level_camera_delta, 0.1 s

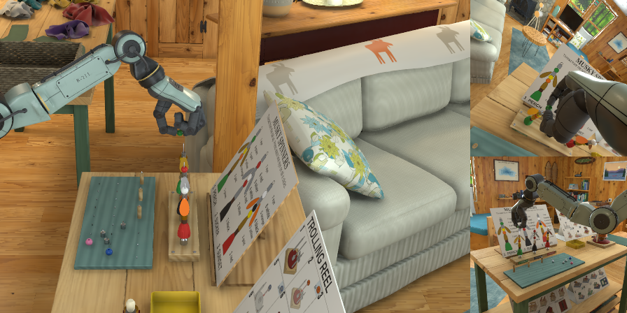R -93 792 1646, -1 100 0, 100 1 3, 3, tips 22 38 128, 24 69 131, 8 52 81, -13 49 72. Camera 1865, 2 45 89, 100 -5 0

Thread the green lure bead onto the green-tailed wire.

R510492492501495499497t500503499i501498499m500500500r500500500
